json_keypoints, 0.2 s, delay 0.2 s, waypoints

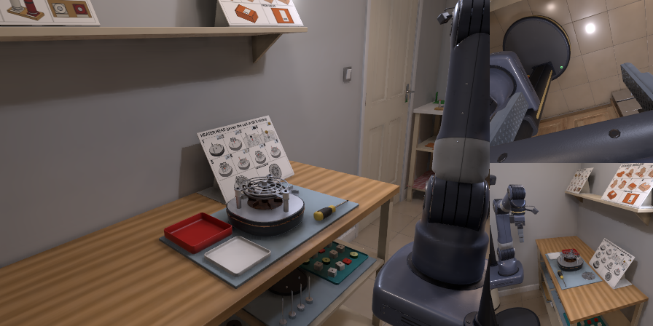R 159 -364 486, 0 0 -100, -2 -100 0, 107. Base. Camera -108 803 571, 67 -67 -31, -72 -69 -5
{"arm": {"points": [158.9, -363.5, 606.3, 160.2, -300.5, 486.1, 157.9, -427.0, 486.4]}, "base": [0.0, 0.0, 0.000]}

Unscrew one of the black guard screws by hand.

{"arm": {"points": [208.1, -329.0, 576.3, 220.0, -296.7, 456.3, 198.1, -361.7, 456.2]}, "base": [0.0, 0.3, 0.000]}
